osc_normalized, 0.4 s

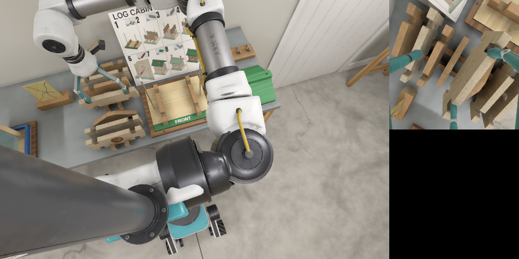R 489 107 142, 14 -1 -99, -99 4 -14, 138, tips 0 -73 199, 66 37 199, -66 37 199. Base. Camera -38 -97 792, 35 -9 -93, -32 -95 -3

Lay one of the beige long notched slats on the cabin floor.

[-0.451, -0.215, 0.159, 0.007, 0.086, 0.008, -0.40, 0.000, 0.000, 0.000, -0.014, -0.007, 0.004, 0.012, 0.001, 0.004, 0.000, 0.000, 0.000]
